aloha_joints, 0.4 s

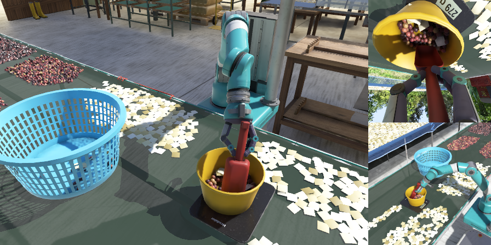R joints -32 31 74 -6 42 -111, 550 318 162, 50 37 -78, -62 78 -3, 11, tips 0 -13 121, 10 9 122, -10 16 122. Torso joints 507. Camera 1053 545 608, -65 -52 -55, -62 79 -2
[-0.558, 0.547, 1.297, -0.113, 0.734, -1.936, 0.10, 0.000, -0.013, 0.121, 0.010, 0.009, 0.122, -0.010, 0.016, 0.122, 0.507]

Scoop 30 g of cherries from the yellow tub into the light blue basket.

[-0.500, 0.543, 1.344, 0.102, 0.742, -2.219, 0.00, 0.000, 0.005, 0.113, 0.010, 0.003, 0.120, -0.010, -0.008, 0.110, 0.507]
